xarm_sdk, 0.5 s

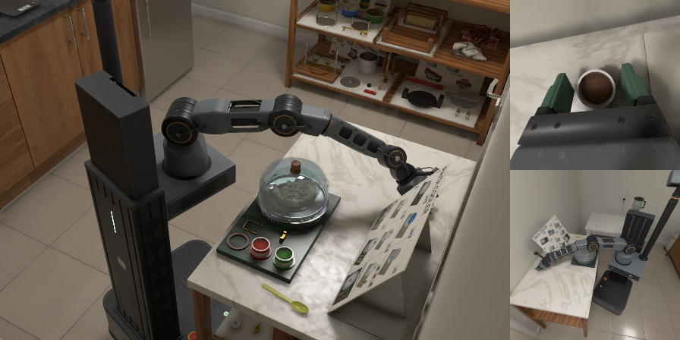R 505 -617 32, 25 -69 -68, -94 -34 0, 70. Base. Camera -742 -1157 1222, 52 55 -65, 74 -68 2
arm.set_servo_cartesian([504.7, -616.5, 31.9, -179.6, -47.1, -70.2])
arm.set_gripper_position(637)
base.move(0.0, 0.0, 0.0)

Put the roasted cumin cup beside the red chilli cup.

arm.set_servo_cartesian([504.8, -616.2, 32.2, -178.9, -47.2, -70.7])
arm.set_gripper_position(292)
